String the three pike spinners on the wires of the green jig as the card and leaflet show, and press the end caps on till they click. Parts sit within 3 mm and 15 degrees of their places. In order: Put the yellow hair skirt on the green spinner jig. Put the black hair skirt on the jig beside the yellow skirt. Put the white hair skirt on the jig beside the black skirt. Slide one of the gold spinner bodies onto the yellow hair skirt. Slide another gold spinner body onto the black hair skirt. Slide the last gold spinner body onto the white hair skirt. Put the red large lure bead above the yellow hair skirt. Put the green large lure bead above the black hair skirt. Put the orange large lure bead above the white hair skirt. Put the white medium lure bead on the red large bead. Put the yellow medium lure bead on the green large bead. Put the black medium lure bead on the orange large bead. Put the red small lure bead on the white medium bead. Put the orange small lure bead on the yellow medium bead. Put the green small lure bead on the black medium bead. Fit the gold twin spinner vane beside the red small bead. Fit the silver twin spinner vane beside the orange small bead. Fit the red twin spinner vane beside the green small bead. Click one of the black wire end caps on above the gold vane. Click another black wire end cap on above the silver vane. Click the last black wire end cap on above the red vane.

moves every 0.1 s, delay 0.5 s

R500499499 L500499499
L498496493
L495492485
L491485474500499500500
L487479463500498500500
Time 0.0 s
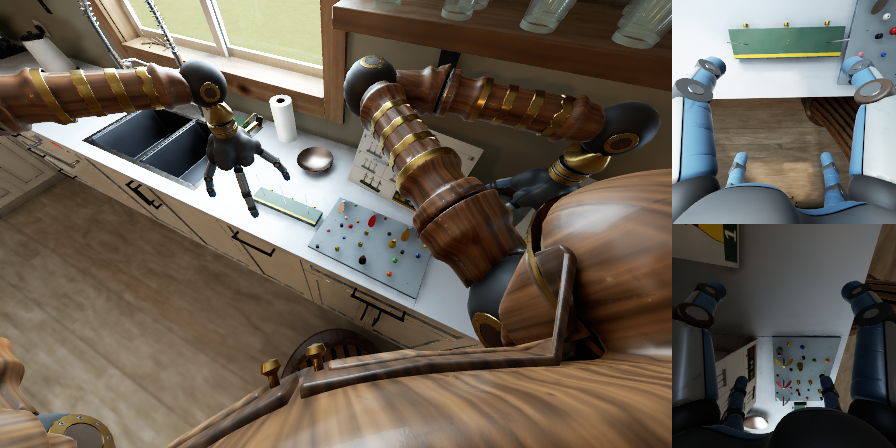C557 R615626330500600500405500470195t500390679i609500679m500609679r391500679e518557365 L436625365500600500595500530195t500610679i610500679m500390679r390500679e359537296

L484476456500498500500
L484475454500498500500
L484475454499498500500
R500500499 L484474454e482491461
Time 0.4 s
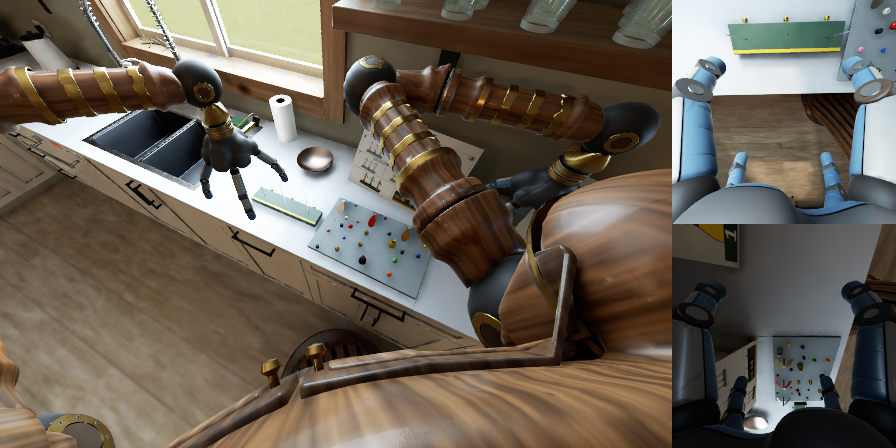C558 R615626329500600500405500470195t500390679i609500679m500609679r391500679e518557364 L434622358500600500595500531195t500610679i610500679m500390679r390500679e356534291

L484474454498498499500e478508461
L484475454e480509461
L483475454499498500500e485499457
L484474454499498501500
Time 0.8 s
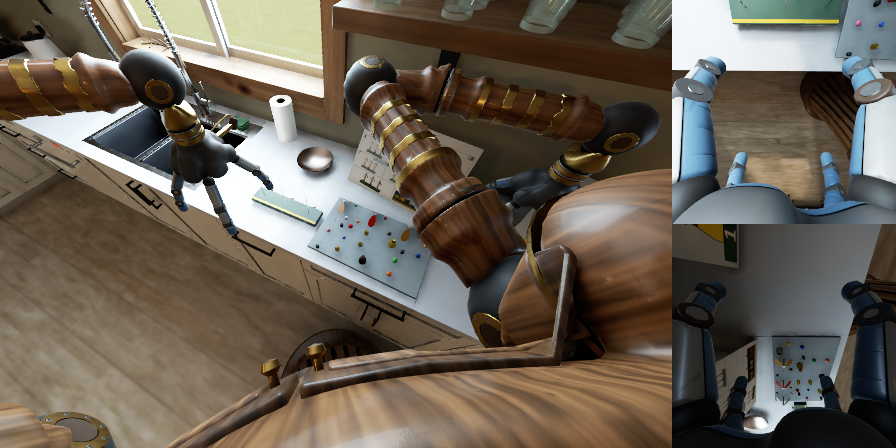C557 R615626330500600500405500470195t500390679i609500679m500609679r391500679e518557365 L427611340500600501594500534195t500610679i610500679m500390679r390500679e347526274

L485474454498498500500
L485474454498498500500
L484475454498498500500
L484475454498498500500
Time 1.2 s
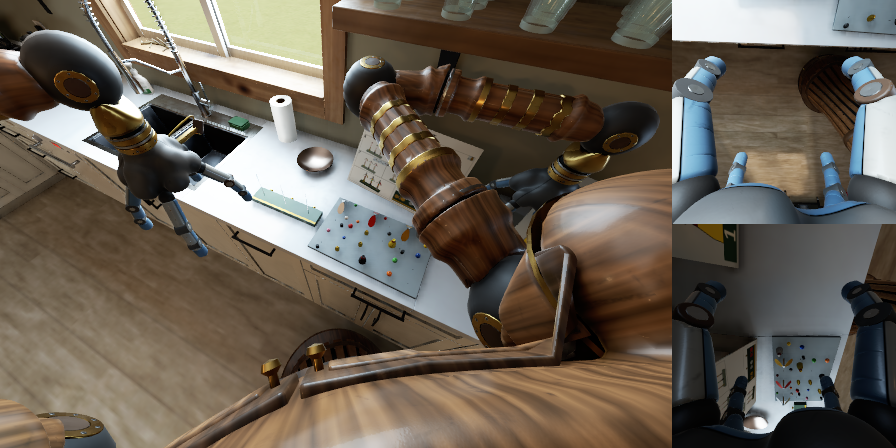C557 R615626330500600500405500470195t500390679i609500679m500609679r391500679e518557365 L419600320500600502593499536195t500610679i610500679m500390679r390500679e338526253

L484474454
L485474454499498500500
L485474454
L485474454498498500500
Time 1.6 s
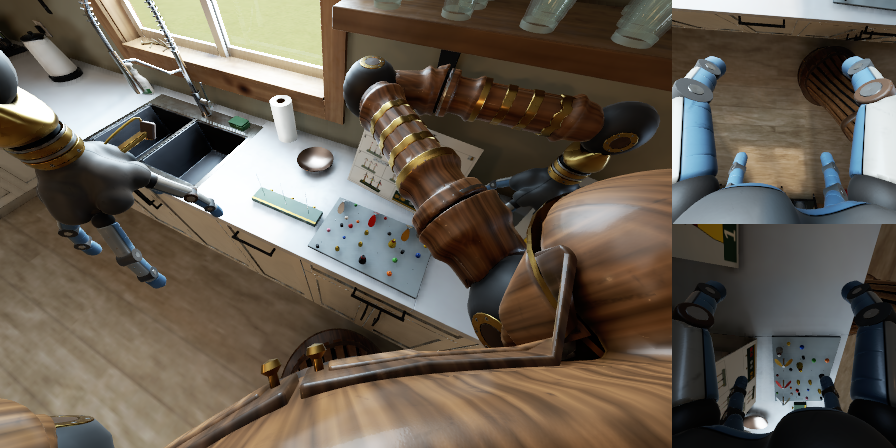C557 R615626330500600500405500470195t500390679i609500679m500609679r391500679e518557365 L412589300500600501592500539195t500610679i610500679m500390679r390500679e335523230

L485475456498498500500
L486476458498498500500
L488480464e510508464
L492485474498499500500e508504475
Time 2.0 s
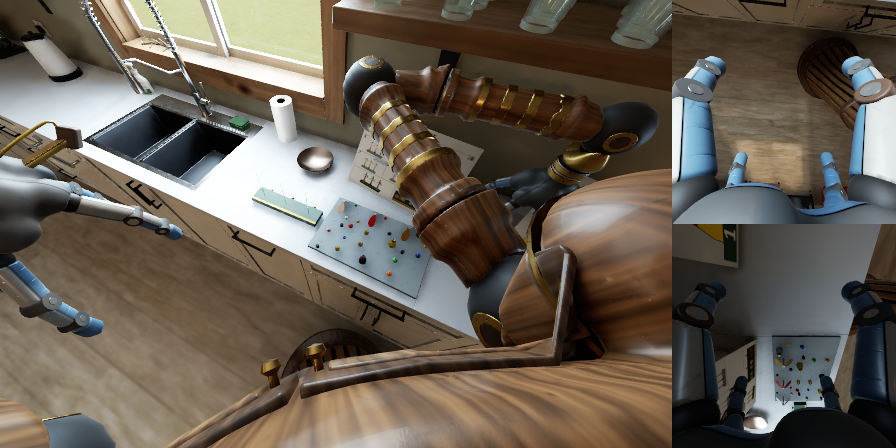C557 R615626330500600500405500470195t500390679i609500679m500609679r391500679e518557365 L405577280500600502591499541195t500610679i610500679m500390679r390500679e335526204

L496491485
hold
hold
hold
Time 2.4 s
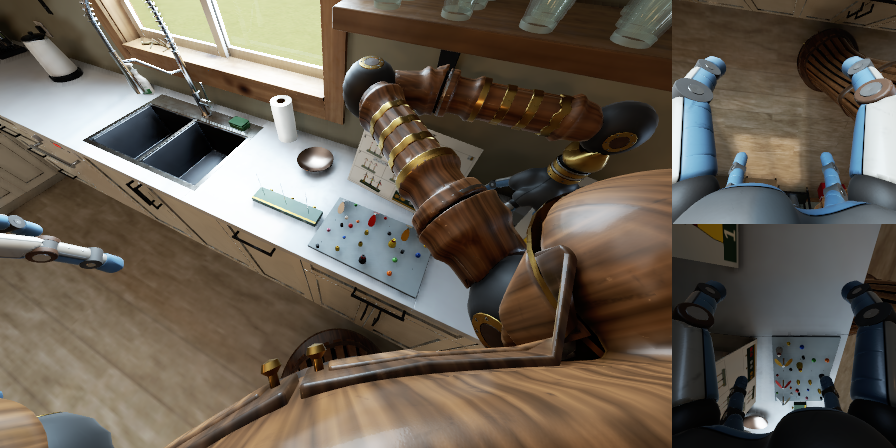C557 R615626330500600500405500470195t500390679i609500679m500609679r391500679e518558366 L398567262500600502590499543195t500610679i610500679m500390679r390500679e339532183

hold
hold
L502498498
L503498497
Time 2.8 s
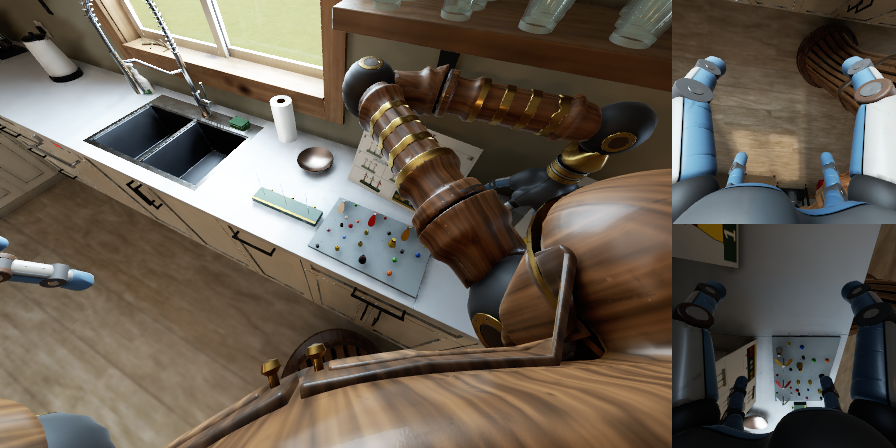C557 R615626330500600500405500470195t500390679i609500679m500609679r391500679e518558365 L397566258500600500590500544195t500610679i610500679m500390679r390500679e341533179

hold
L502499499
hold
hold
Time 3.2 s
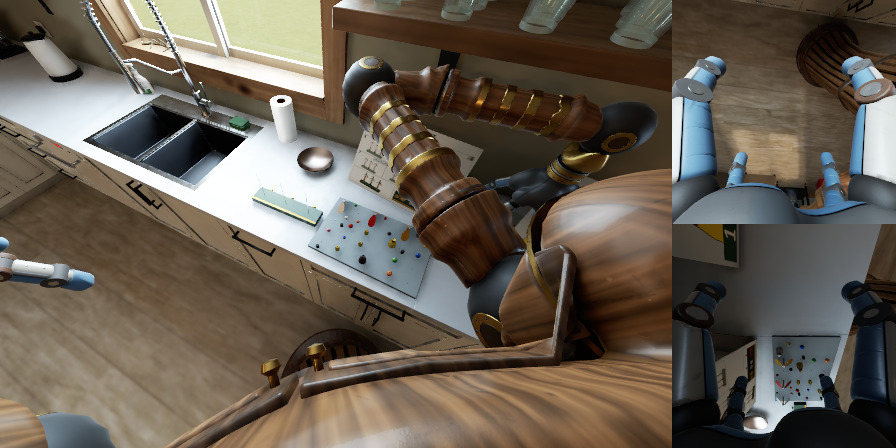C557 R615626330500600500405500470195t500390679i609500679m500609679r391500679e518558365 L397565258500600500590500544195t500610679i610500679m500390679r390500679e341533180

hold
B500503495
B501509485
B502516473
B504523462
B505530451
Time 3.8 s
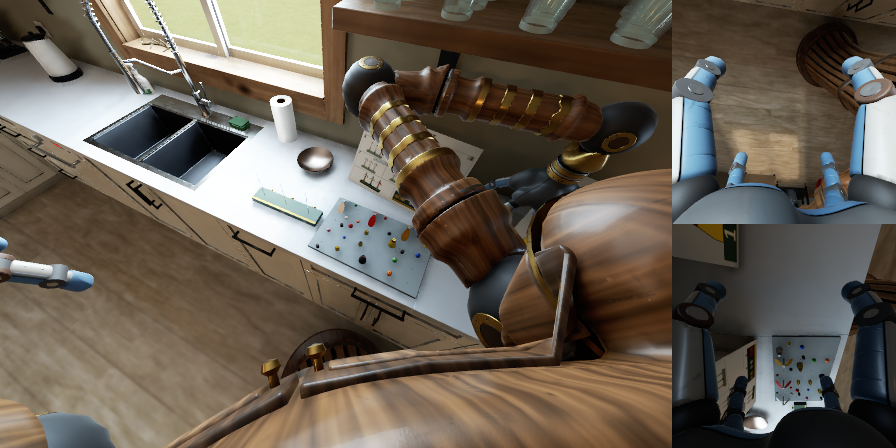C557 R615626330500600500405500470195t500390679i609500679m500609679r391500679e518558365 L397565258500600500590500544195t500610679i610500679m500390679r390500679e341532179

B506535442
B506539435
B507542430
B508544426
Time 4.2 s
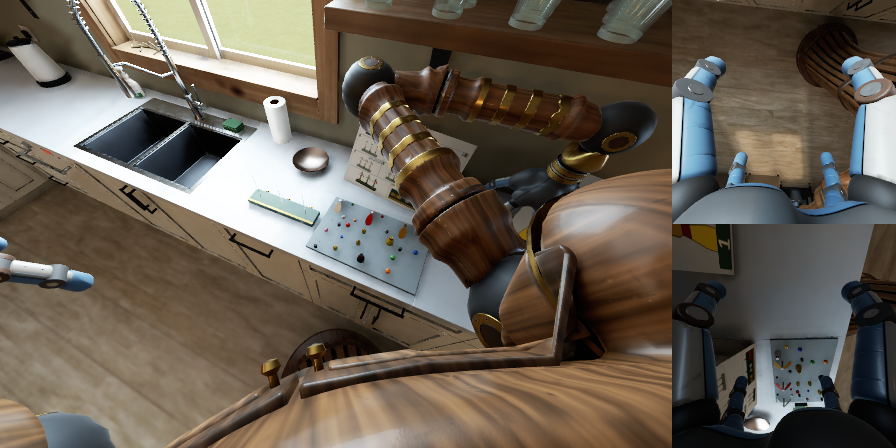C557 R614626330500600500405500470195t500390679i609500679m500609679r391500679e518558365 L397565258500600500590500544195t500610679i610500679m500390679r390500679e337532182

B508545425
B508544426
B508542429
B507539435
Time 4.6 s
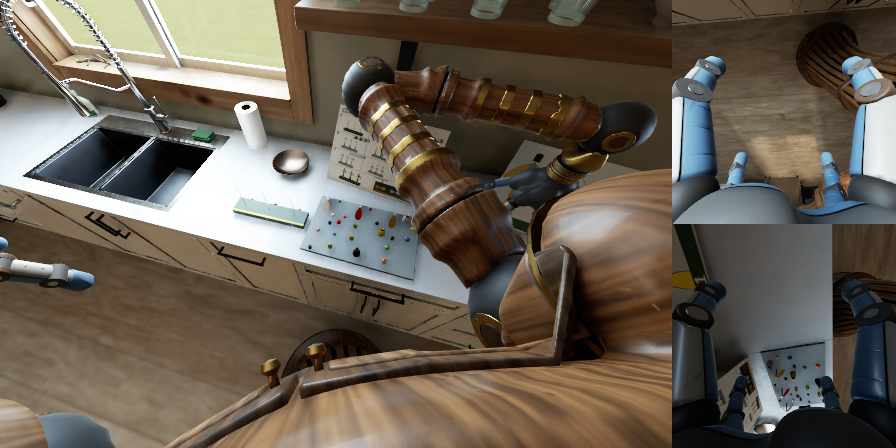C557 R615626330500600500405500470195t500390679i609500679m500609679r391500679e519558365 L397565258500600500590500544195t500610679i610500679m500390679r390500679e337532184

B506535442
B505529450
B503523460
B502517472
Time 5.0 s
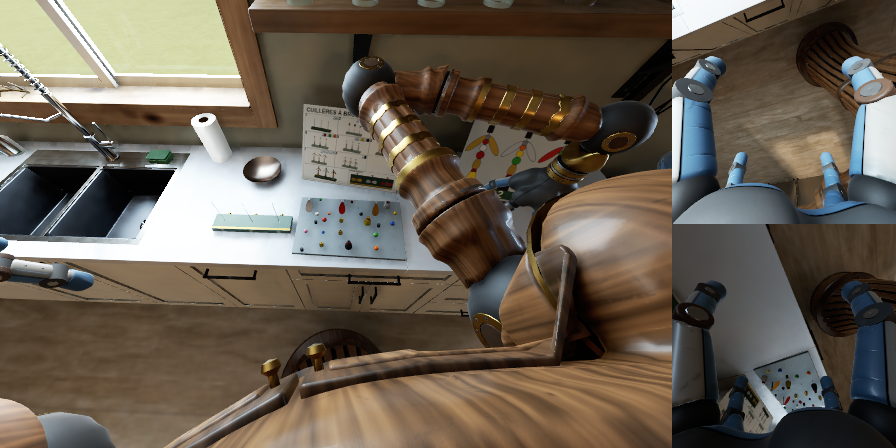C557 R615626331500600500405500470195t500390679i609500679m500609679r391500679e520558365 L397565258500600500590500544195t500610679i610500679m500390679r390500679e338532184

B501510484
hold
hold
hold
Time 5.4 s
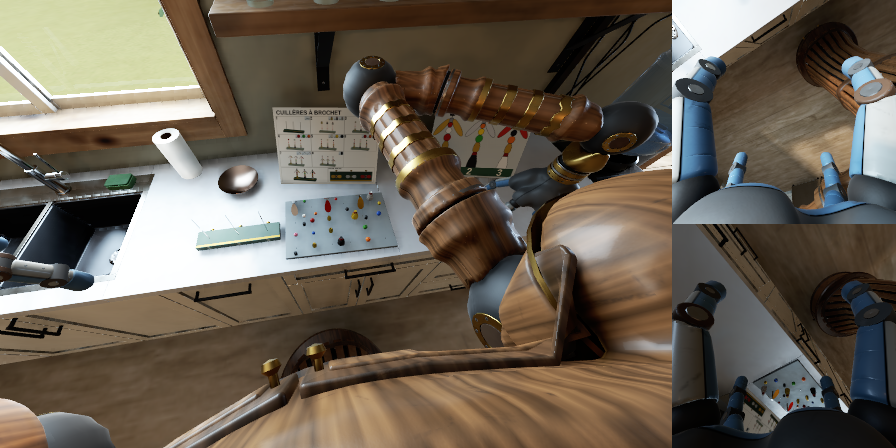C557 R615626330500600500405500470195t500390679i609500679m500609679r391500679e520558365 L398565258500600500590500544195t500610679i610500679m500390679r390500679e340532181

hold
hold
hold
hold
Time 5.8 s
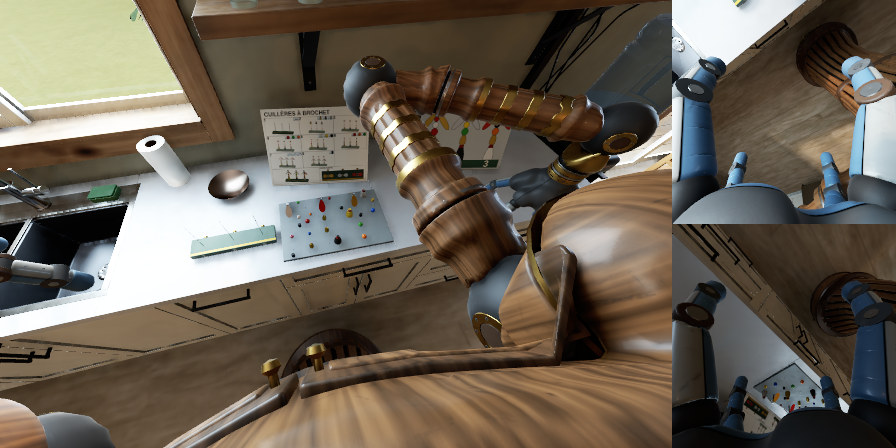C557 R615626330500600500405500470195t500390679i609500679m500609679r391500679e519558366 L398565258500600500590500544195t500610679i610500679m500390679r390500679e341532180

R501500497499501500500
R500500495498502501500
R498500493497503501500e497496498
R496499492496503501500e494494497
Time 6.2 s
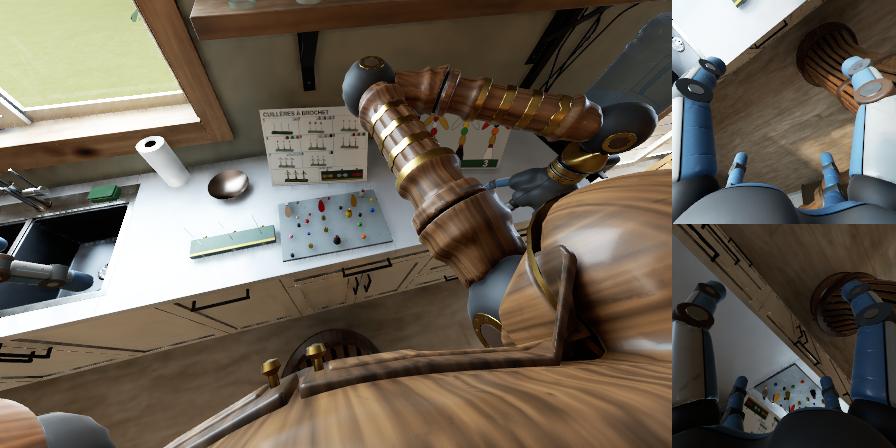C557 R615626330500600500405500470195t500390679i609500679m500609679r391500679e518558365 L397565258500600500590500544195t500610679i610500679m500390679r390500679e341532179

R495498489494504501500e493496497
R494497487492505501500e491498497
R493497485491506501500e489498497
R493496483491507500500e489497496
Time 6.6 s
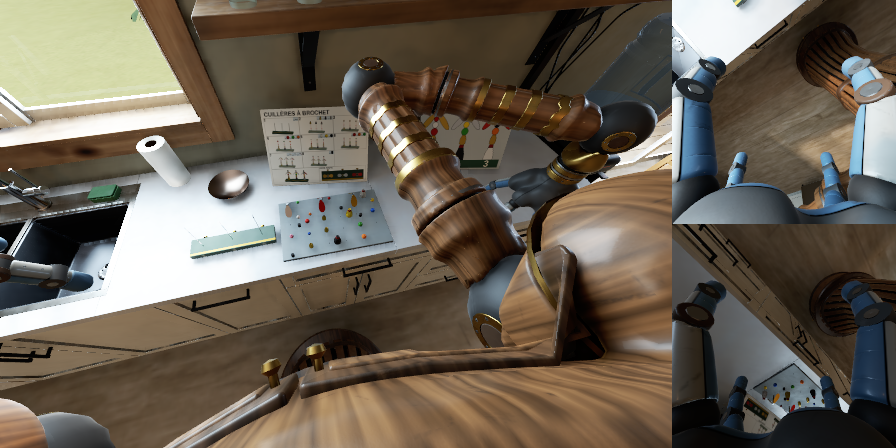C557 R614626329499600498404499472195t500390679i609500679m500609679r391500679e517557365 L397565258500600500590500544195t500610679i610500679m500390679r390500679e341532179

R492495481489508500500e489495495
R492493478488508500500e488493495
R492490477487508499500e488492494
R493488476485508497500e484494493
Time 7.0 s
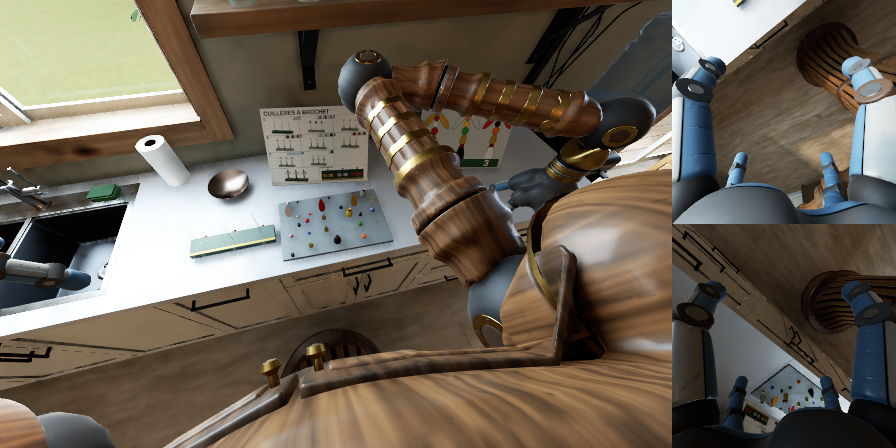C557 R611625324498599488402495479195t500390679i609500679m500609679r391500679e514555364 L397565258500600500590500544195t500610679i610500679m500390679r390500679e341532179

R493486475484507496500e484493491
R494484474484507496500e486491492
R496480474483507494500e486492491
R498477474482506493500e484492491
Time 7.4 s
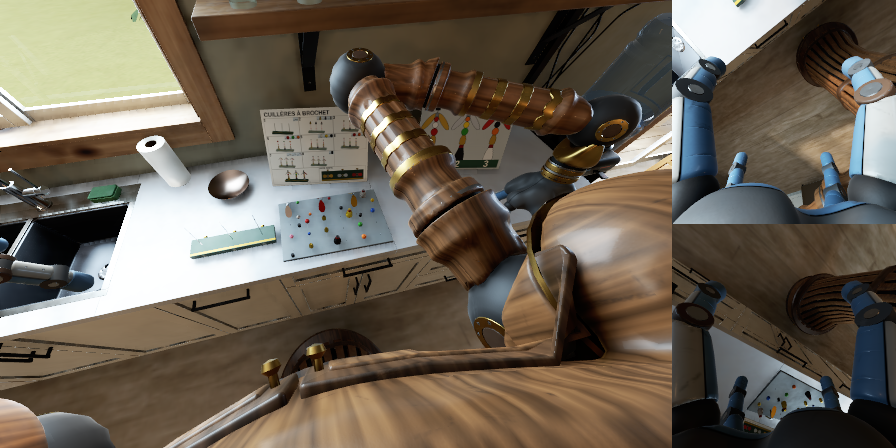C557 R606621313496595470400494494195t500390679i609500679m500609679r391500679e510551362 L397565258500600500590500544195t500610679i610500679m500390679r390500679e341532179

R499475475482505491500e484492489
R501472476482504490500e483492489
R504469478481503488500e485494489
R507467481481502487500e483492489
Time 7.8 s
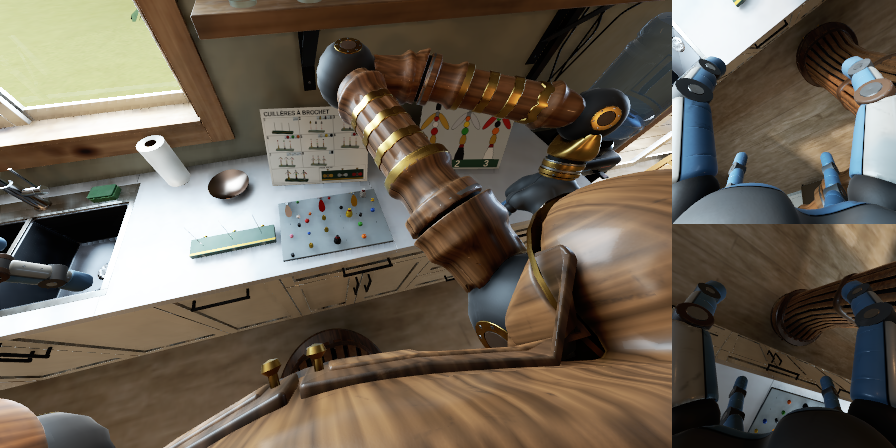C557 R604614303498587451400500505195t500390679i609500679m500609679r391500679e504547358 L397565258500600500590500544195t500610679i610500679m500390679r390500679e341532179

R509465484482500486500e483492488
R511463487483498485500e481490486
R514462490484496484500e481491486
R516461495485494483500e483493486
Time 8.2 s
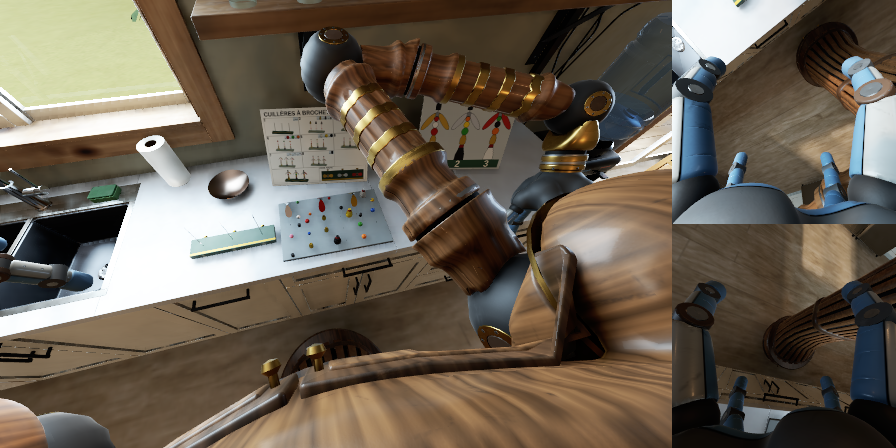C557 R603602291505572430402517511195t500390679i609500679m500609679r390500679e497543354 L397565258500600500590500544195t500610679i610500679m500390679r390500679e341532179

R517461500486492482500e483491484
R519461505487490482500e483492484
R519461509488489483500e484494485
R519462513490487484500e484494484
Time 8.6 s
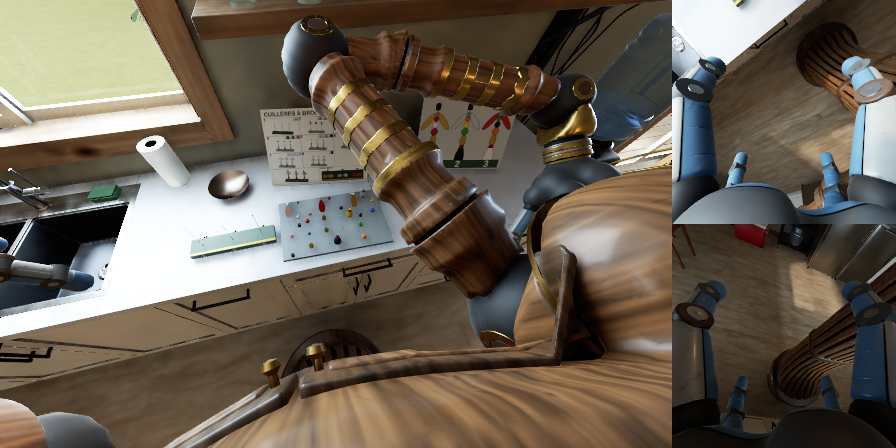C557 R607585284519550415409541503195t500390679i609500679m500609679r390500679e491537348 L397565258500600500590500544195t500610679i610500679m500390679r390500679e341532179

R518464517491486485500e485495484
R516465520491486485500e485495484
R514465523492485486500e484497483
R512466525492485487500e484498484
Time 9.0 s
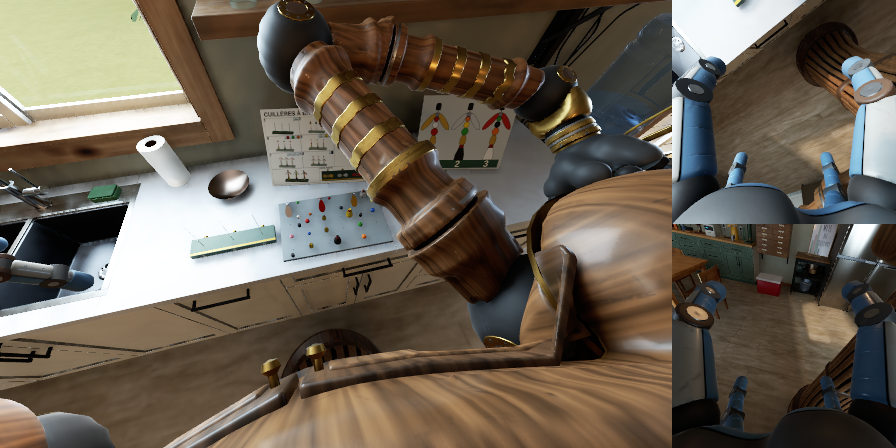C557 R615567285540525412424562483195t500390679i609500679m500609679r390500679e485532342 L397565258500600500590500544195t500610679i610500679m500390679r390500679e341532180

R509467526492485488500e485500484
R507469527492485489500e485501484
R504470527492485490500e485502484
R502471527493486491500e486503485
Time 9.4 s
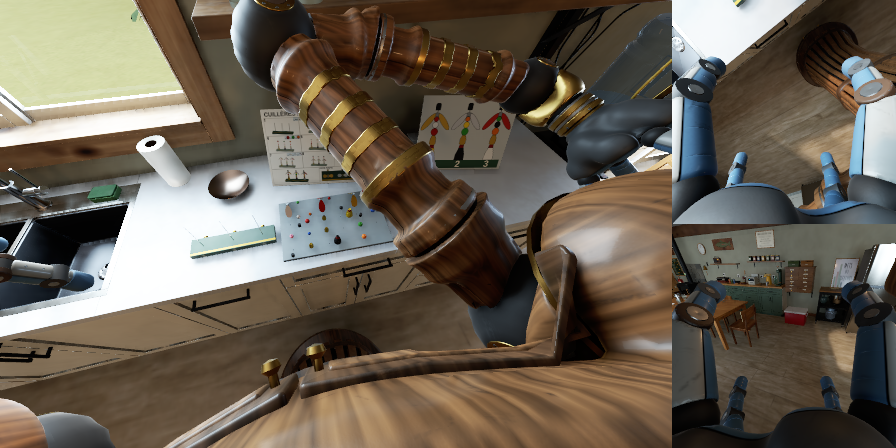C557 R623550294560503420445574462195t500390679i609500679m500610679r390500679e479528335 L397565258500600500590500544195t500610679i610500679m500390679r390500679e341532180

R500473527493487492500e488504486
R498475526493488493500e488505486
R496477525493489493500e488506487
R495479523494489493500e489504487
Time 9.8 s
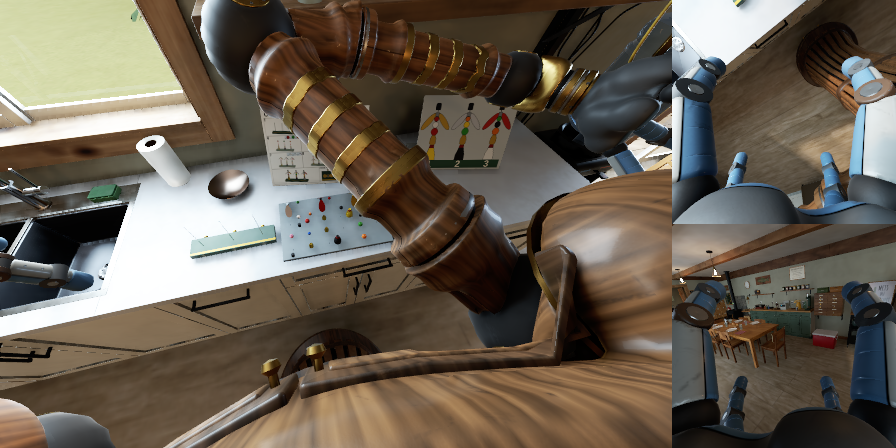C557 R626535306575484436468576444195t500390679i609500679m500610679r390500679e474526328 L397565258500600500590500544195t500610679i610500679m500390679r390500679e341532180

R495481522494490494500e490504488
R495483520495491495500e491504489
R495486518495492495500e492504490
R495488516496493496500e493504491
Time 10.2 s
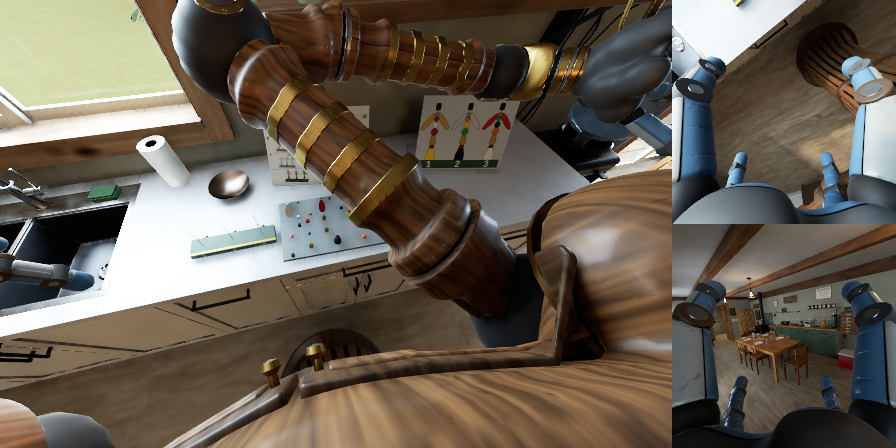C557 R625523319583470453488573433195t500390679i609500679m500610679r390500679e469527322 L398565258500600500590500544195t500610679i610500679m500390679r390500679e341532180

R496490514497494497500e493504492
R497491511497495497500e495503494
R498494508497496498500e496502494
R498496506498497499500e496501494
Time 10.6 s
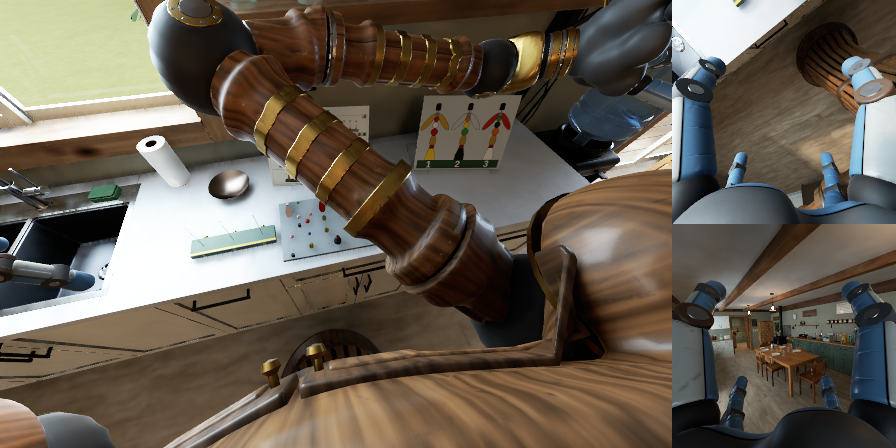C557 R622514330586460468504568426195t500390679i609500679m500609679r390500679e465527318 L398565258500600500590500544195t500610679i610500679m500390679r390500679e341532180

R499497503499498499500e497501496
R501498501e499502499
Re499501499
hold
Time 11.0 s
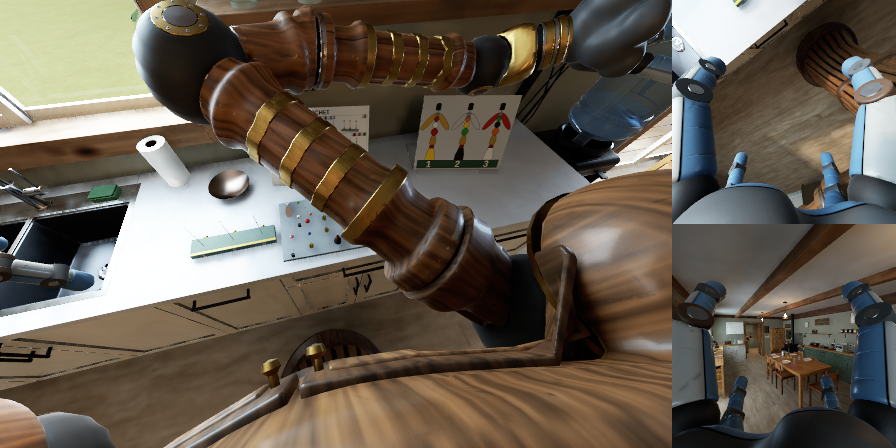C557 R620509336586455477513563424195t500390679i609500679m500610679r390500679e464528315 L398565258500600500590500544195t500610679i610500679m500390679r390500679e341532180

hold
hold
hold
hold
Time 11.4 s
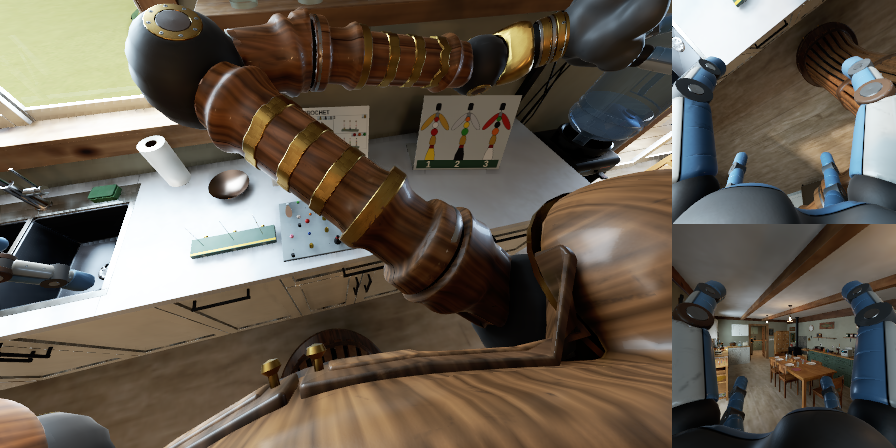C557 R619508338586453480516562423195t500390679i609500679m500610679r390500679e463528314 L398565258500600500590500544195t500610679i610500679m500390679r390500679e341532180

R504501498
R505501498
hold
R502500499
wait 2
Re498508501
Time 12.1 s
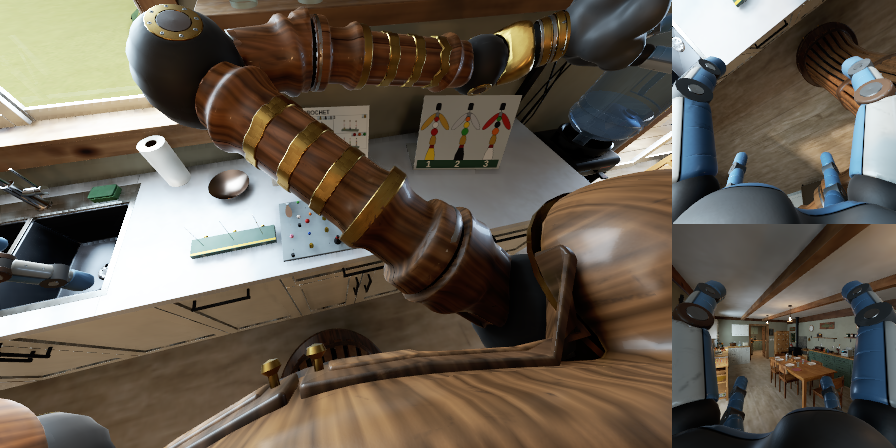C557 R619508337586453480516562423195t500390679i609500679m500610679r390500679e463529315 L398565258500600500590500544195t500610679i610500679m500390679r390500679e341532180

Re496519504
R502500499e495526505
Re495525504
Re497524504
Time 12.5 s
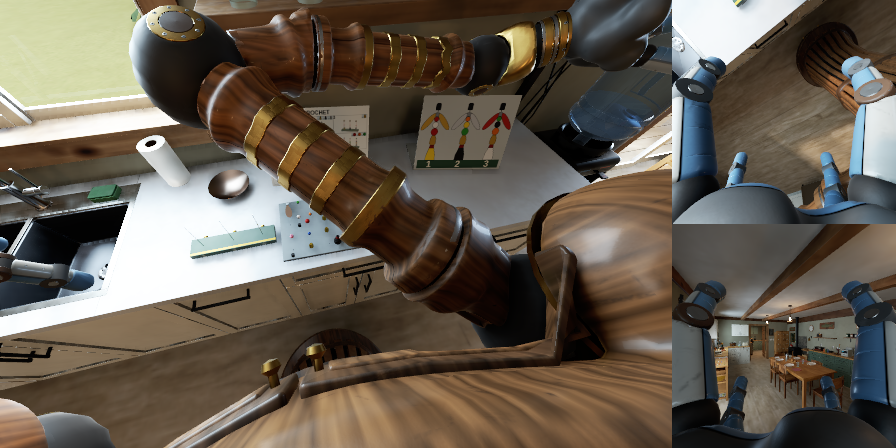C557 R619508337586453480516562423195t500390679i609500679m500610679r390500679e463529315 L398565258500600500590500544195t500610679i610500679m500390679r390500679e341532180

Re498523504
Re497522503
R504502502499499501500e497517502
R509510510495497506500
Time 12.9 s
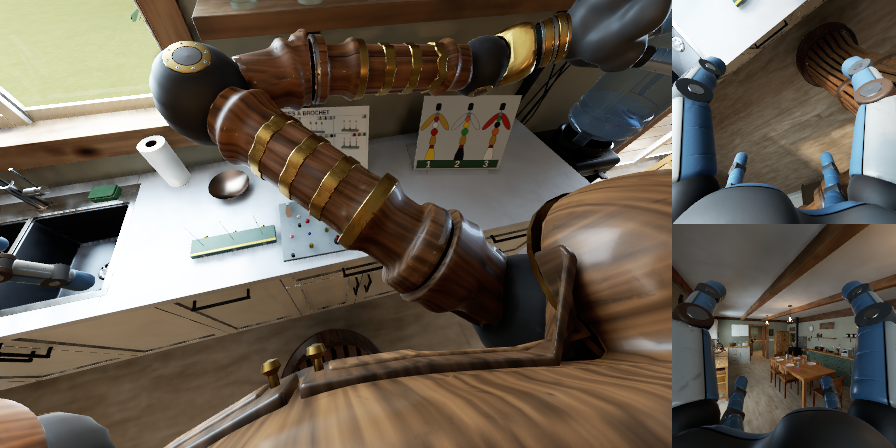C557 R619509337586453480516562423195t500390679i609500679m500610679r390500679e462539317 L398565258500600500590500544195t500610679i610500679m500390679r390500679e341532180

R513518518491495510500
R514522523489493512500
R514524525488492512500e499483494
R512525525488492512500e499483494
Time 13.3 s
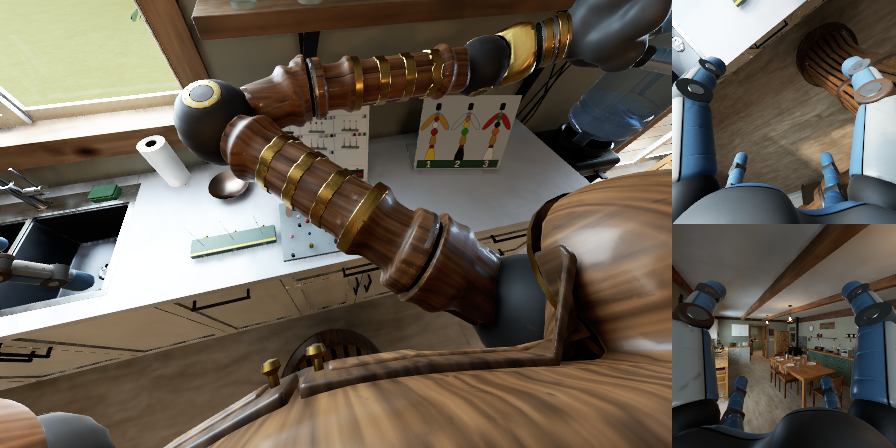C557 R620509338586454481516562423195t500390679i609500679m500610679r390500679e461548320 L398565258500600500590500544195t500610679i610500679m500390679r390500679e341532180

R509526525487491513500e500488494
R507527525487491512500e498497496
R505527524488491511500e499506500
R502527524487490511500e498519502
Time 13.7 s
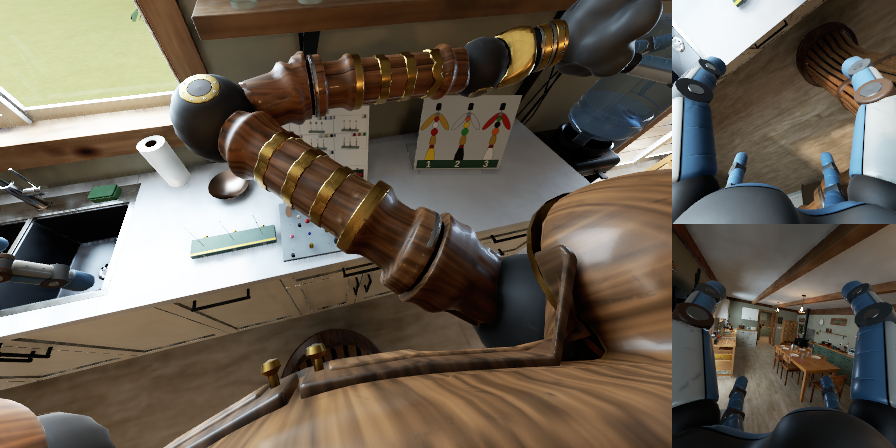C557 R625518348594466495514551415195t500390679i609500679m500610679r390500679e461543318 L398565258500600500590500544195t500610679i610500679m500390679r390500679e341532180

R500528523487490511500e498538506
R498529522487490511500e499553509
R496528522487489511500e503545509
R494528521488489510500e502526504
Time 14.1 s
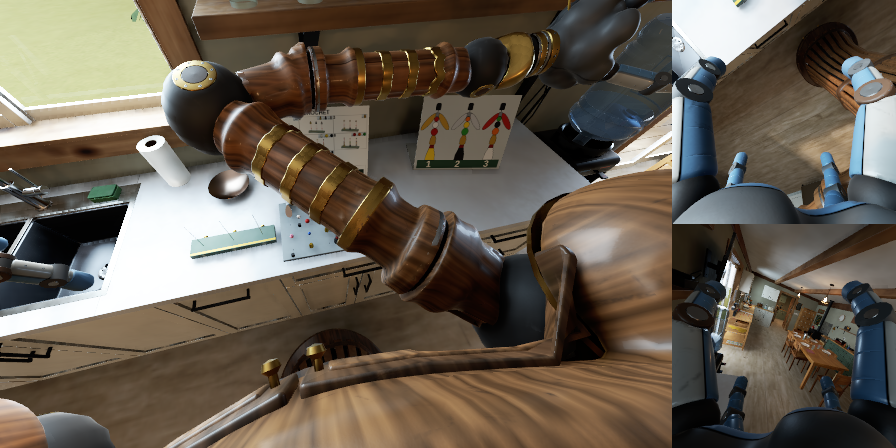C557 R628531361598483512518536409195t500390679i610500679m500610679r390500679e461542318 L398565258500600500590500544195t500610679i610500679m500390679r390500679e341532180

R492529520488488509500
R489530519488488509500
R487531518488487509500
R485532520489486508500
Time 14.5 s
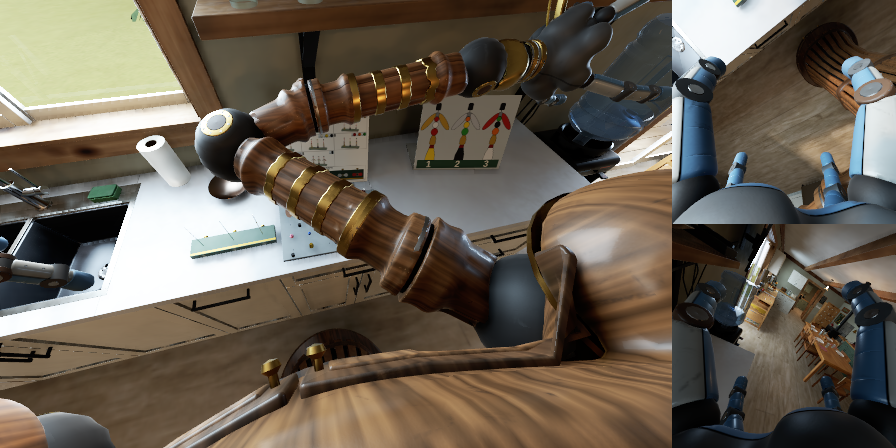C557 R626544372596503528527521406195t500390679i610500679m500610679r390500679e462562322 L398565258500600500590500544195t500610679i610500679m500390679r390500679e341532180

R484532521490485507500
R484531521491484505500
R485530521492483503500
R486529520494482501500
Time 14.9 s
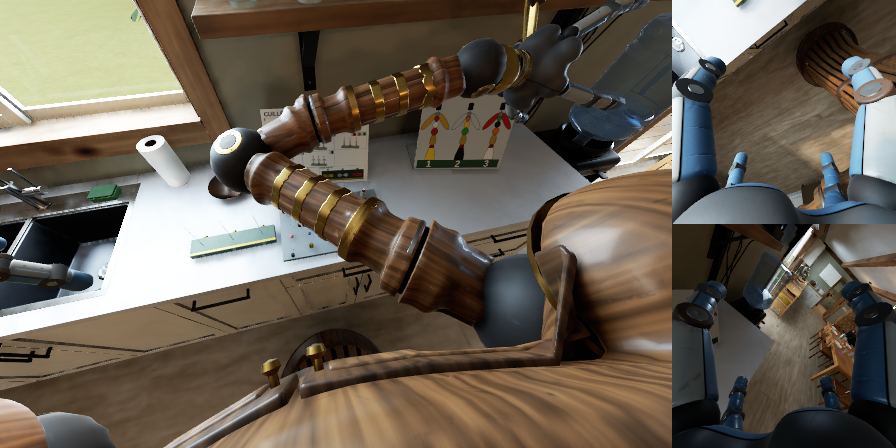C557 R620558381588522542542508409195t500390679i610500679m500610679r390500679e462567323 L398565258500600500590500544195t500610679i610500679m500390679r390500679e341532180

R486527519496481500500
R486525519497481499500
R486524518498481498500
R486521516500481497500
